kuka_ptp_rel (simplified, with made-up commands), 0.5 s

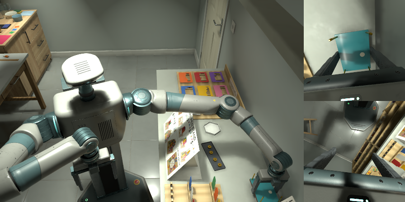R joints 113 22 -82 132 -64 88 -69, 360 -45 336, 0 0 -100, 0 100 0, 128. L joints 73 73 -87 64 91 -75 -29, 543 727 44, 0 1 -100, 34 94 1, 105. Torso joints 739. Base. Camera 927 -5 1227, -70 25 -67, 36 93 -3

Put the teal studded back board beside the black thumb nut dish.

R: PTP_REL {A1 -0.13, A2 0.13, A3 -0.06, A4 -0.13, A5 -0.08, A6 0.06, A7 -0.25}
L: PTP_REL {A1 -5.89, A2 15.05, A3 -0.08, A4 17.11, A5 0.88, A6 5.72, A7 1.98}
L: GRIP(100.0)
